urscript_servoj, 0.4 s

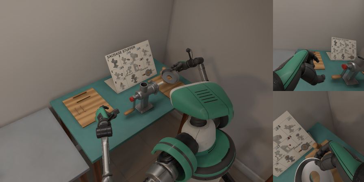R joints 30 44 34 99 59 -89 66, 555 -495 146, 50 68 -53, 58 -72 -38, 0, tips 14 38 124, 23 50 125, 6 52 125, -10 40 58, -21 40 53. L joints 68 91 -42 129 -80 29 -129, 514 179 223, 15 -77 -62, -98 -3 -20, 31, tips 15 -15 124, 15 -78 125, 6 -44 74, -10 -40 66, -21 -39 59. Torso joints 135. Base. Camera -71 677 1070, 47 -57 -67, -75 -67 4
servoj([0.5183, 0.7755, 0.5992, 1.7275, 1.0325, -1.5480, 1.1548]) # right
rq_move(255) # right
set_thumb([0.014, 0.038, 0.124]) # right
set_index([0.023, 0.050, 0.125]) # right
set_middle([0.006, 0.052, 0.125]) # right
set_ring([-0.010, 0.040, 0.058]) # right
set_little([-0.021, 0.040, 0.053]) # right
servoj([1.1816, 1.5954, -0.7302, 2.2496, -1.3884, 0.5093, -2.2521]) # left
rq_move(173) # left
set_thumb([0.015, -0.015, 0.124]) # left
set_index([0.015, -0.078, 0.125]) # left
set_middle([0.006, -0.044, 0.074]) # left
set_ring([-0.010, -0.040, 0.066]) # left
set_little([-0.021, -0.039, 0.059]) # left
set_torso([0.135])
set_base([0.000, 0.000, 0.0000])

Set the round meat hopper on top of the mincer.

servoj([0.6246, 0.7663, 0.5637, 1.8592, 1.1419, -1.5897, 1.2181]) # right
set_thumb([0.018, 0.062, 0.113]) # right
set_index([0.021, 0.041, 0.121]) # right
set_middle([0.005, 0.039, 0.118]) # right
set_ring([-0.010, 0.041, 0.057]) # right
set_little([-0.021, 0.040, 0.052]) # right
set_index([0.015, -0.079, 0.125]) # left
set_ring([-0.010, -0.041, 0.065]) # left
